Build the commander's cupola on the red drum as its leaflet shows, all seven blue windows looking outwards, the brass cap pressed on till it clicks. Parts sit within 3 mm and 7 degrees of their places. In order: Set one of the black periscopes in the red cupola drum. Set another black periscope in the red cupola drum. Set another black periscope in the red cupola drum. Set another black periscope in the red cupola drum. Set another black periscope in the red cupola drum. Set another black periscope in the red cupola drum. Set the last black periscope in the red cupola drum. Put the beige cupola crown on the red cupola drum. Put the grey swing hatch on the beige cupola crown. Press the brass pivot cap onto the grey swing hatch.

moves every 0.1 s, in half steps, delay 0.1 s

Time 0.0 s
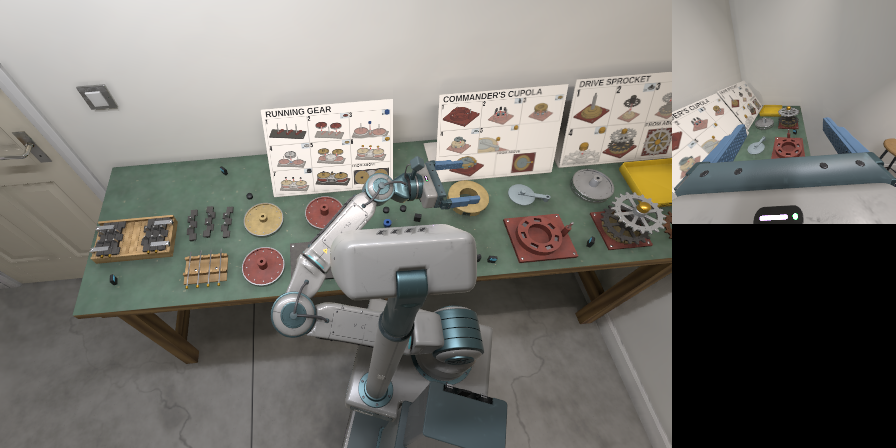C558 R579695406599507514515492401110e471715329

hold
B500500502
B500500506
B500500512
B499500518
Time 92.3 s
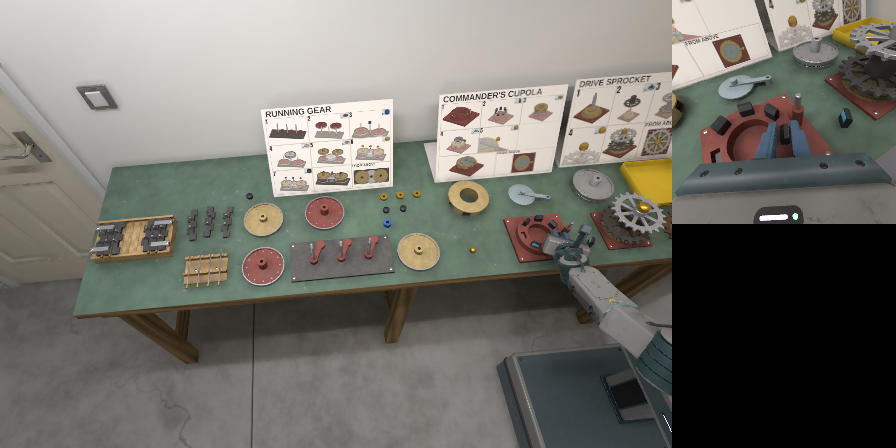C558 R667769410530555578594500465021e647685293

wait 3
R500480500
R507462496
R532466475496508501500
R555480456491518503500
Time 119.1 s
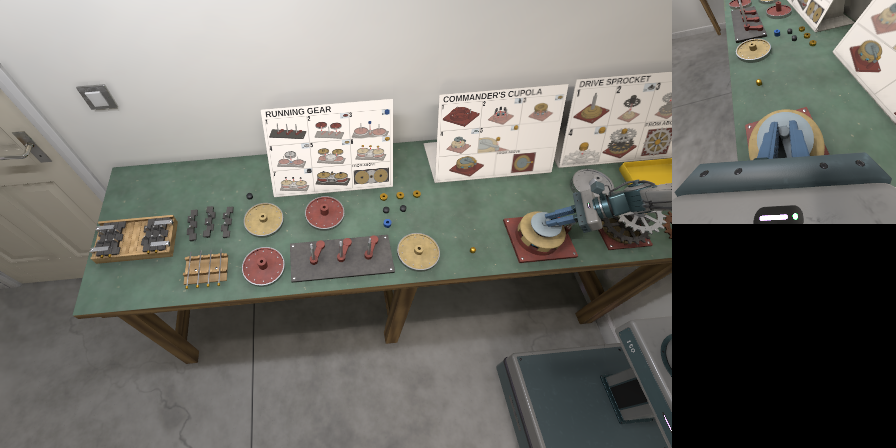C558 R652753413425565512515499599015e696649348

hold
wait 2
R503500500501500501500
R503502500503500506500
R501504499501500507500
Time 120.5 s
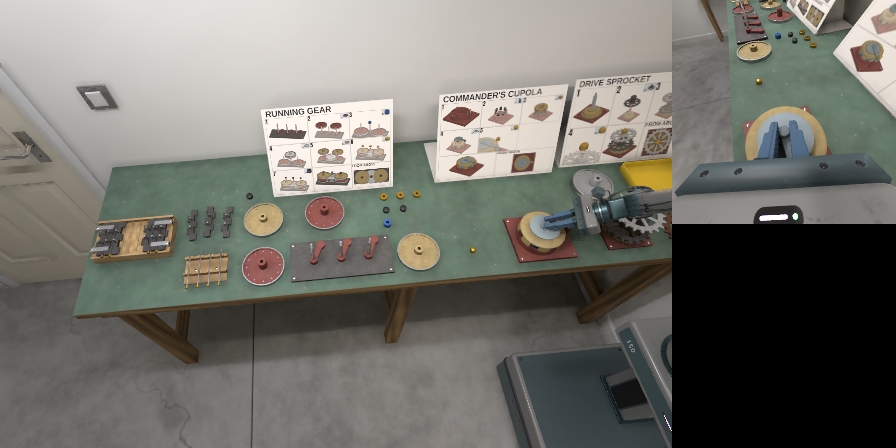C558 R652757413421560512514499599015e694651352

R500506500
R500506500
R500506500
hold
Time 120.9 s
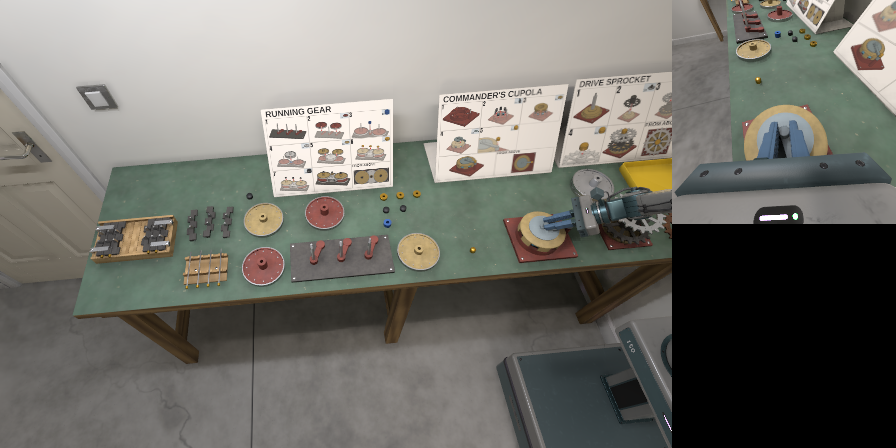C558 R652758413421560512514499599015e693652353

R500502500
hold
hold
R500502500500500500510
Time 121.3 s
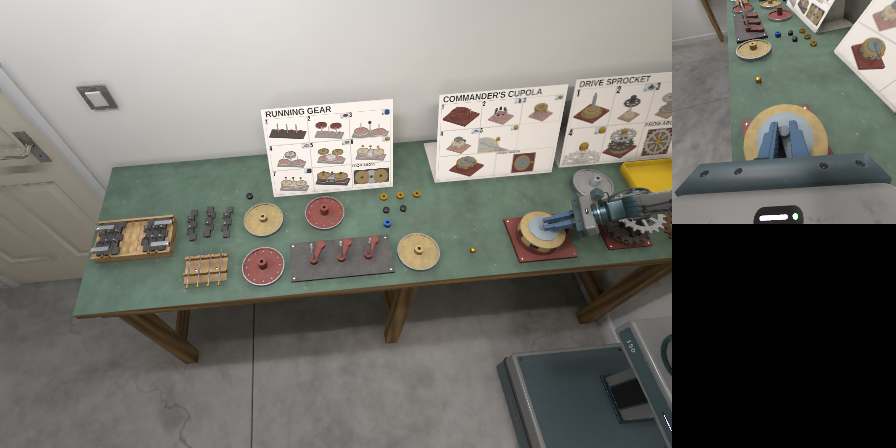C558 R652759413421560512514499599015e693652354

R500502500500500500507
hold
hold
hold
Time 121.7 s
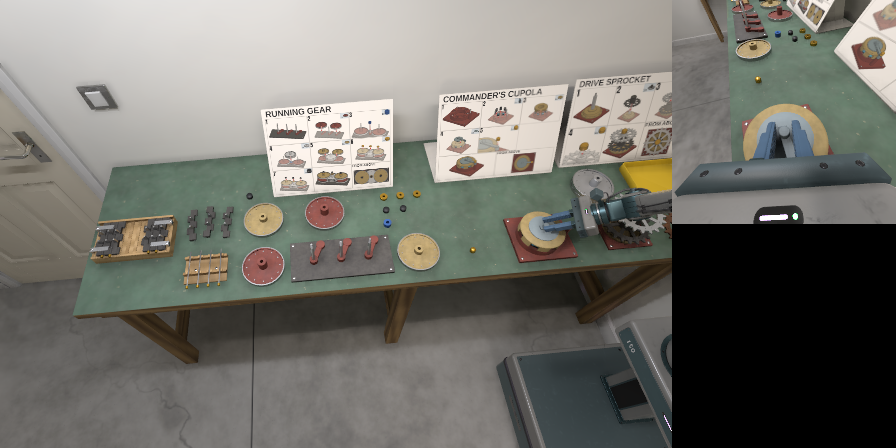C558 R652759413421560512514499599022e693652354

hold
R499478499
R494460497497502500500
R475462485497512500500
R450480474500524500500
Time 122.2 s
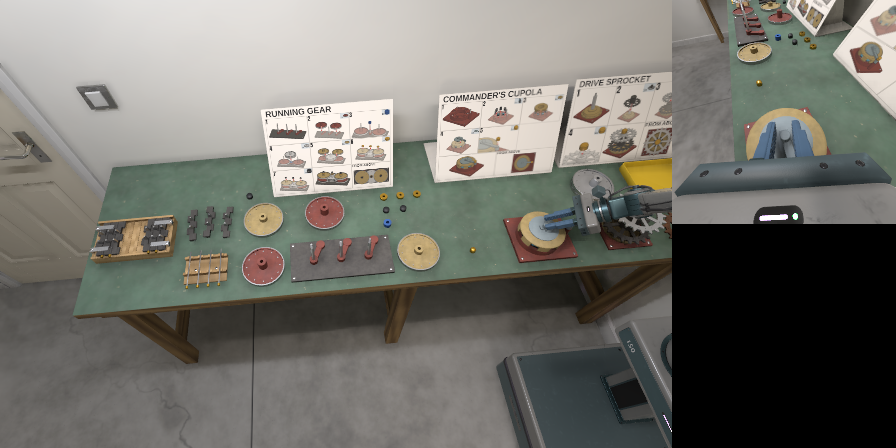C558 R652755412421560512515500599022e695650351

R433498465501530499500
R429512463500532497500
R429520463499534499500
R430524462499534499500
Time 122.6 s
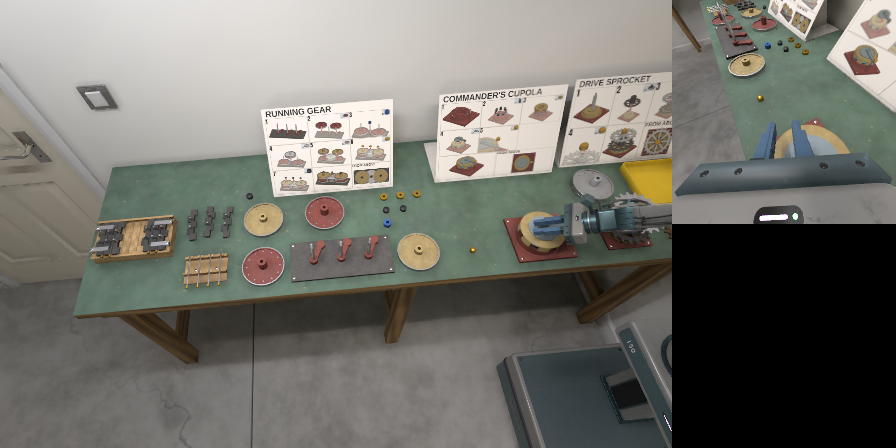C558 R639753406426561528535500594022e694646339

R431528460500534497500
R431530463500534497500
R434530463499532499500e422530428
R440528466500530500500e418538415
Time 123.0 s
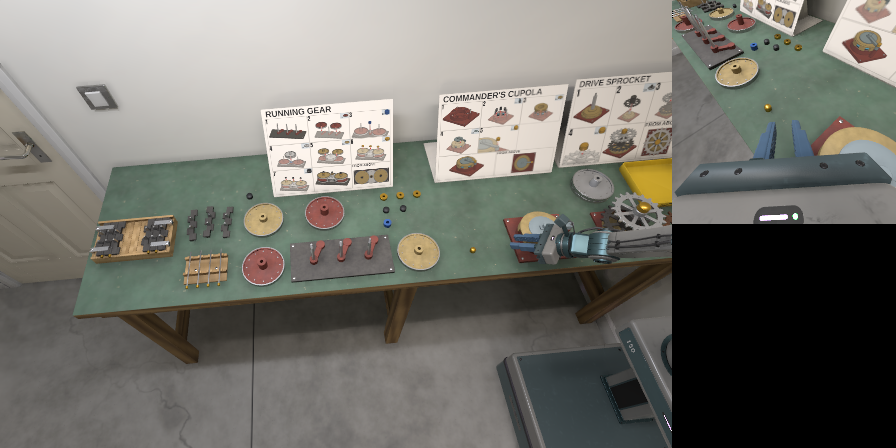C558 R623759397436562545557500582022e683649329

R452522474500524500500e435536424
R465514481500516500500
R483506491500510500500
hold
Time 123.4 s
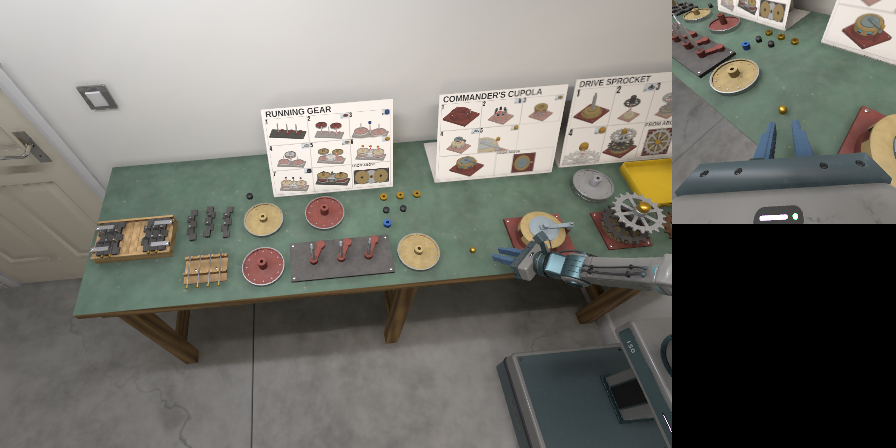C558 R613765391445563555571500571022e670656314

hold
hold
hold
R487508515501500501510
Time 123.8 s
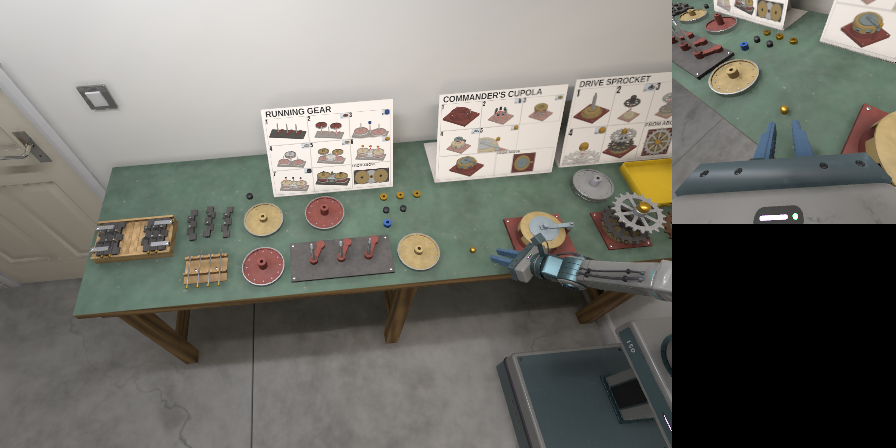C558 R612765391447563556572500569022e669656312

R473518532
R461526543500498500500
R460528544
R465528536
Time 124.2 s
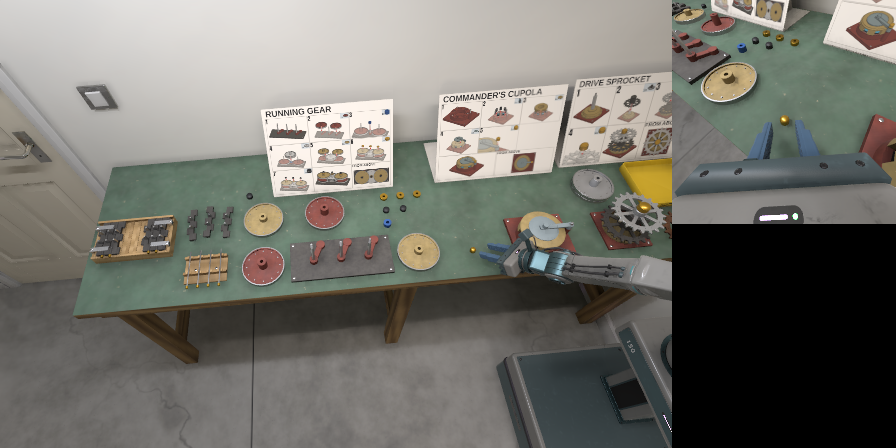C558 R606769398446563556572500570032e663661316

R474528525
R486528517
R491528511
R494516506
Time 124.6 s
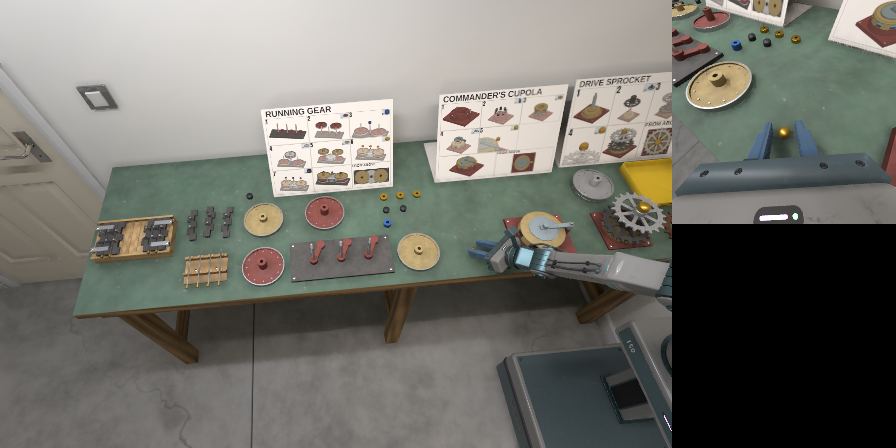C558 R601775403446563556572500570032e657668322

R499506501
hold
hold
hold
R500498500500500500468
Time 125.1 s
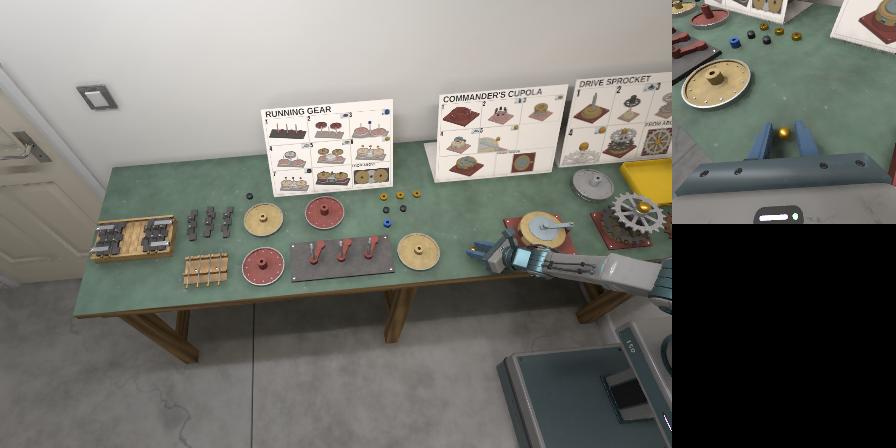C558 R600777403446563556572500570032e655670322

hold
hold
hold
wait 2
R500476500
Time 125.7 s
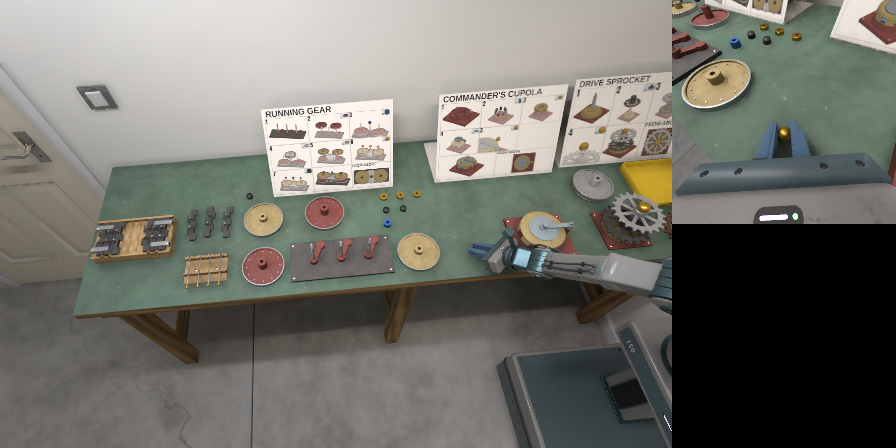C558 R600777403446563556572500570017e655670322

R506452500
R527436502500496500500e556444510
R549430505500494500500e576432521
R566428508500492500500
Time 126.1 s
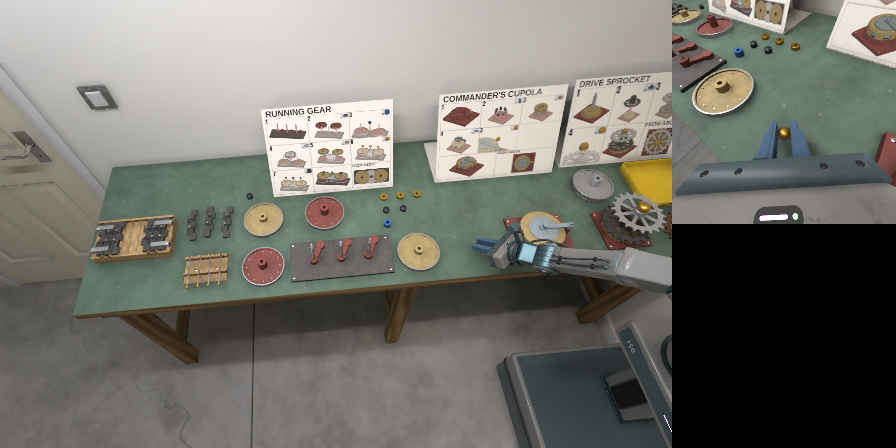C558 R603768404445563555571500571017e662663322

R576432507500490500500
R583442506500488500500
R589448509500488500500
R593456510500488500500
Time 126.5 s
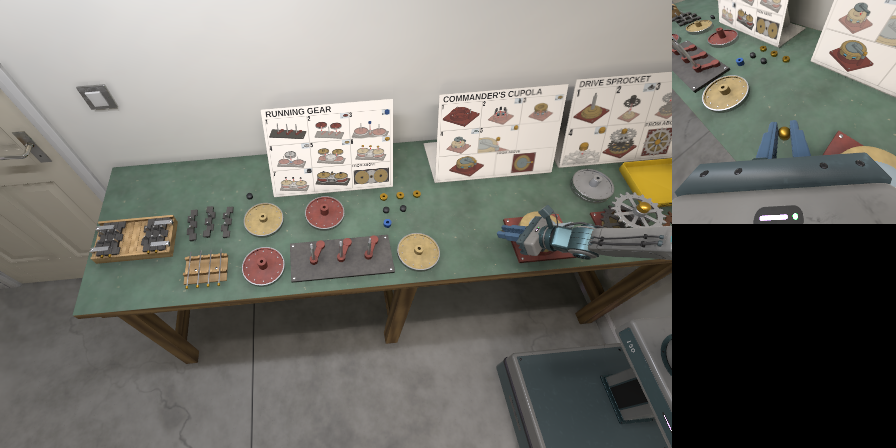C558 R619753405441562552566499575017e683648327

R595464509497488500500
R596474510497486500500
R599480510500486500500
R602490510500486500500
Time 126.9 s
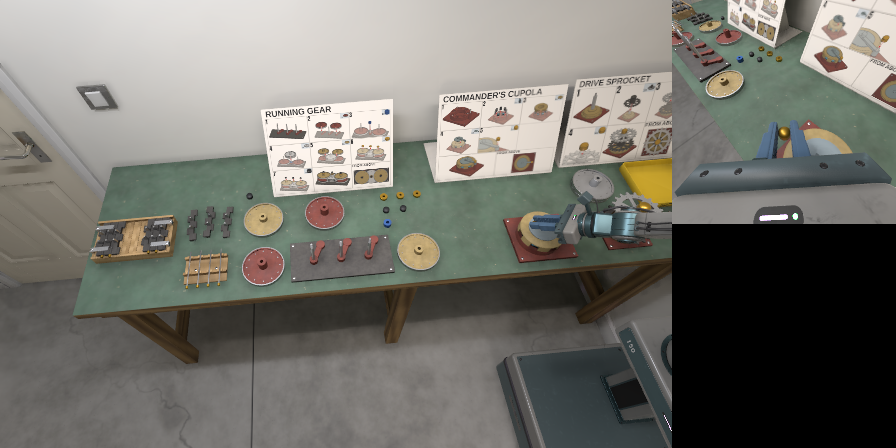C558 R640745407436563545558500581017e703641330

R600500509500486500500
R599512510499486499500
R596522510499488499500
R589530509500488500500
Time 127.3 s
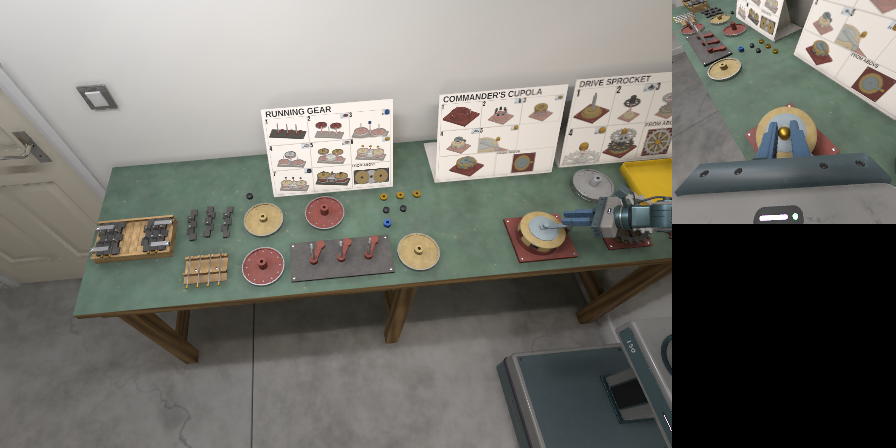C558 R662745410432562539549500587017e712639333

R576534507500490500500
R555534505500494500500
R534528503500496500500
R516516502
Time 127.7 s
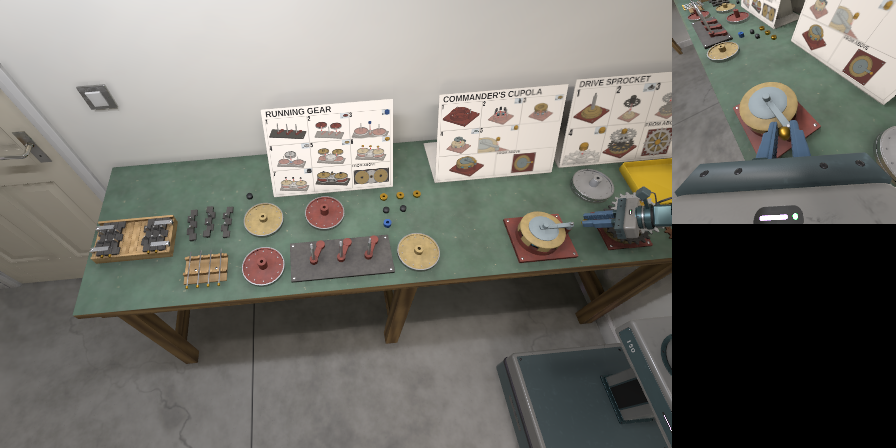C558 R678752411429562533543500590017e710642342

hold
hold
hold
hold
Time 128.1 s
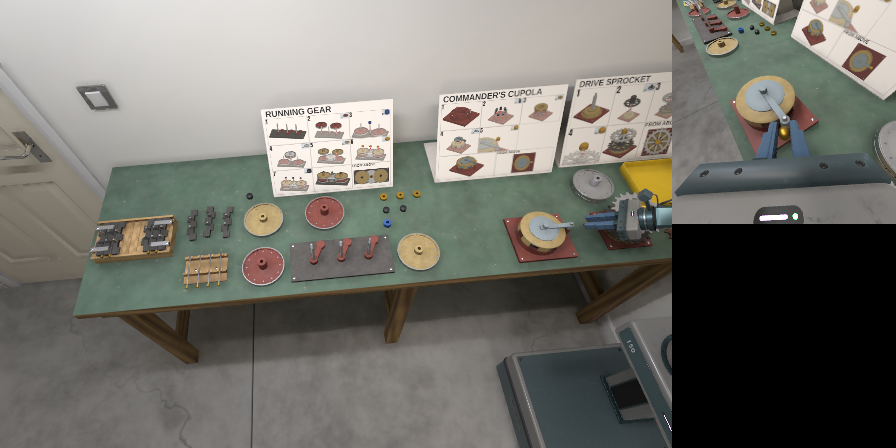C558 R681754411429562533542500591017e709643345

R497500503
R493502504
R490502504
R490502504
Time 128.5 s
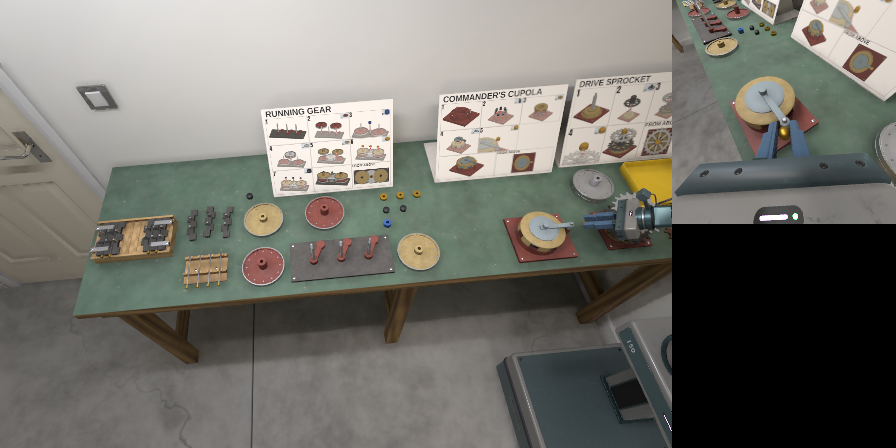C558 R679754412429562533542500591017e708644345

R491502505501500499500
R490502507
R489502505
R490502504
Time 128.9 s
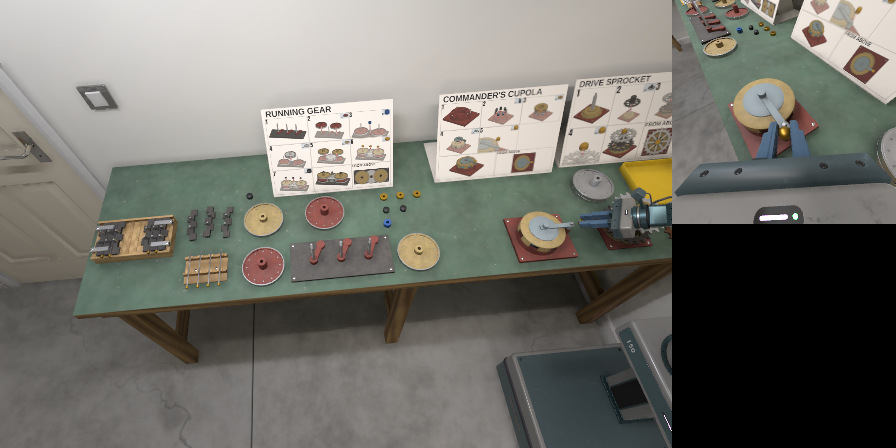C558 R677754413429563533542499591017e707644346

R490500504
R490500504
R489502505
R490502507
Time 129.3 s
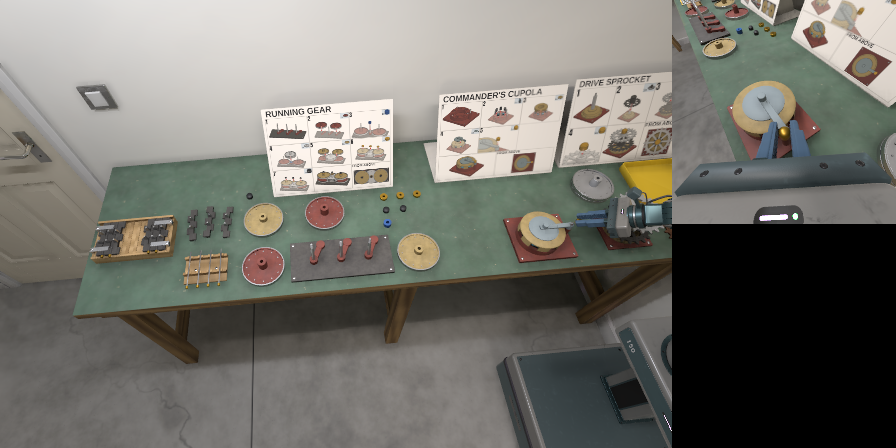C558 R675755414429563533542499591017e706645346

R491502505
R490502504
hold
R499504501
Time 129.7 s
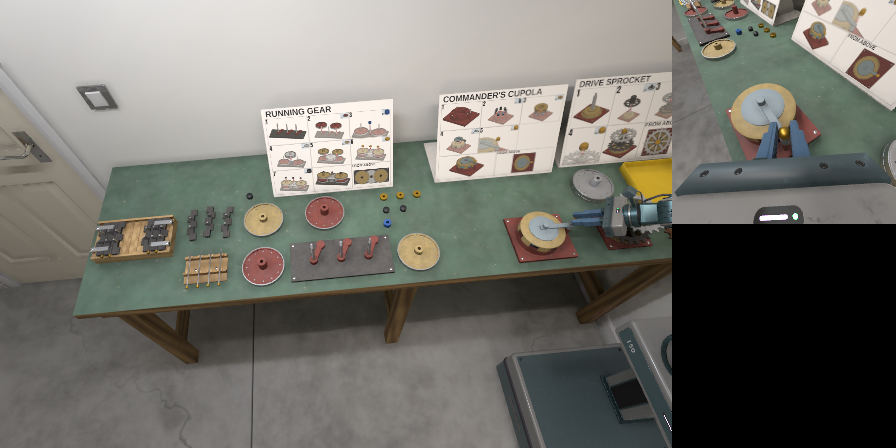C558 R673755415429563533542499591017e704645347

R501504501
R500504500
R500506500
R500506500
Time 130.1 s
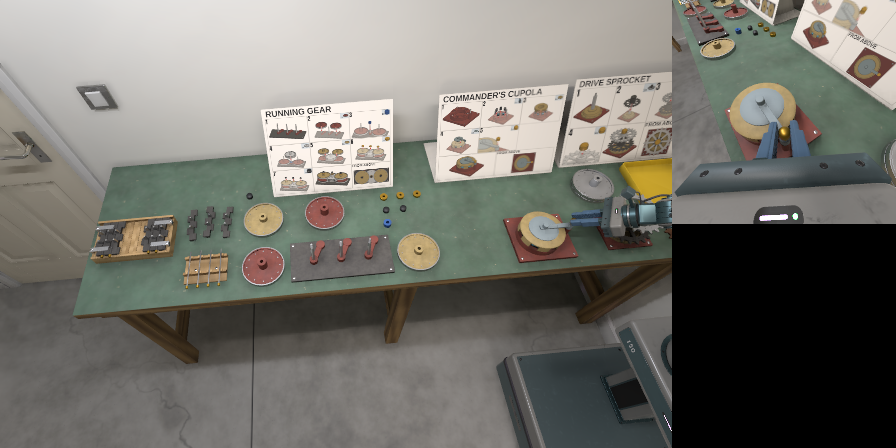C558 R673756415429563533542499591017e704646348

R500508500
R500512500
R499514501
R500508500
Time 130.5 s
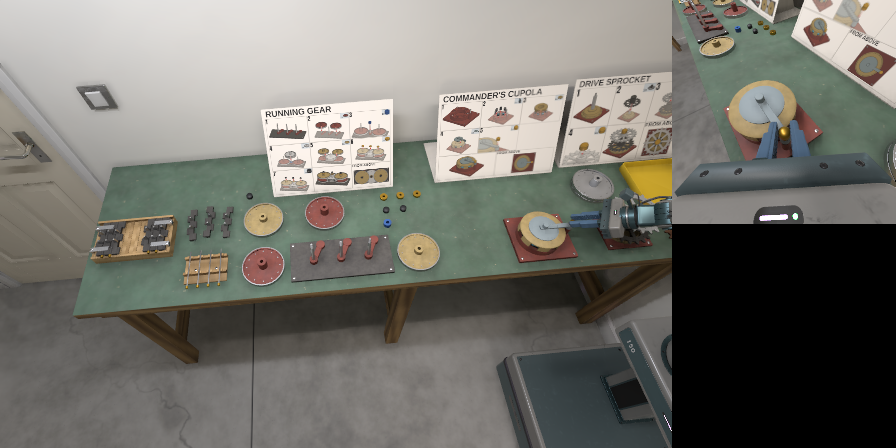C558 R673758415429563533542499591017e703647349

R500510500
R500514500
R499516501
R499500501499500499500
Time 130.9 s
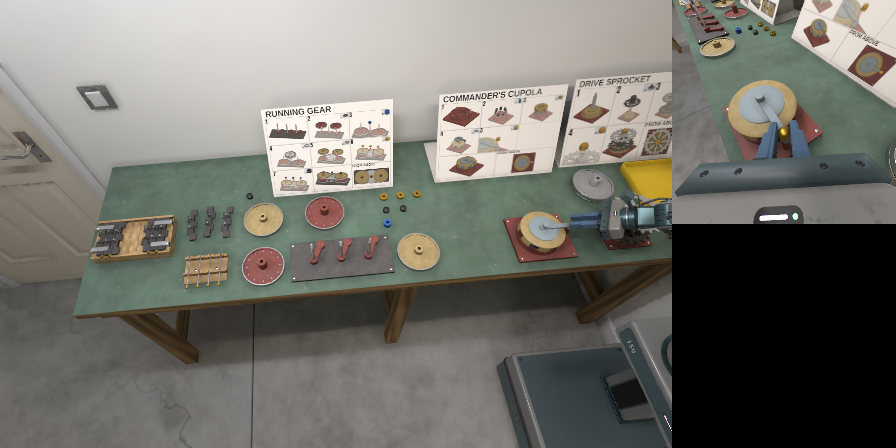C558 R673758415429561533542499591017e702647351

R499500501
hold
hold
hold
hold
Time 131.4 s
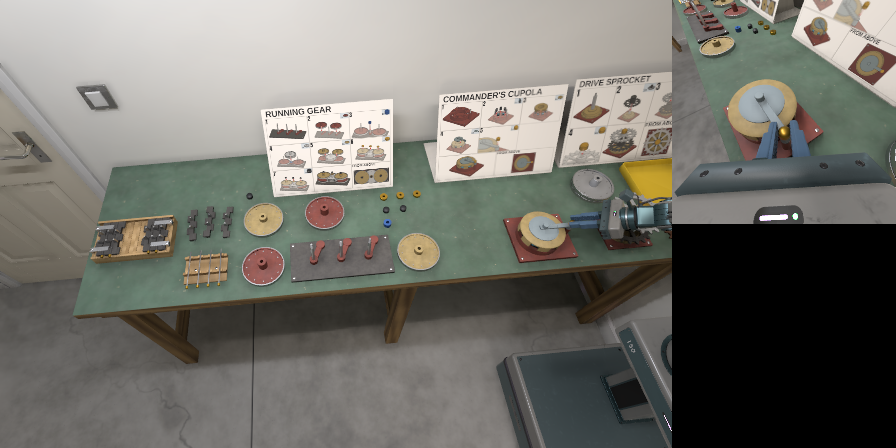C558 R673758415429562533542500591017e702647350

R500498503500500497500
hold
hold
R499496501
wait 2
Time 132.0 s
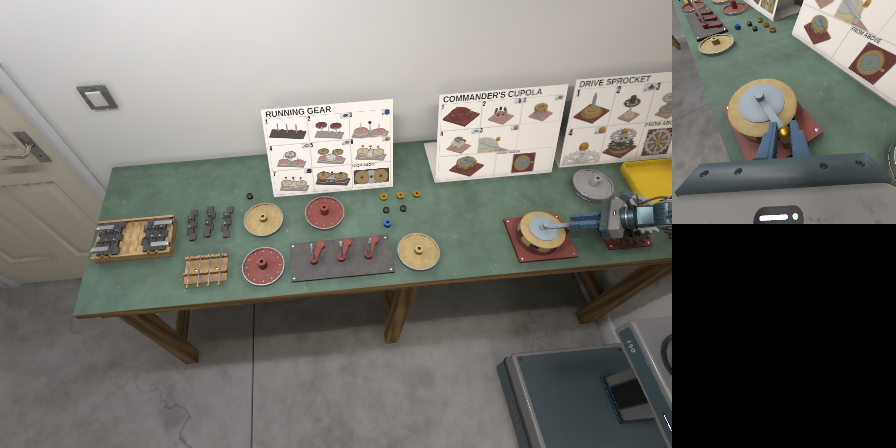C558 R673758415430564533542499591017e702647350

hold
R500500500500500500500
hold
hold
hold
R500500500500500500533
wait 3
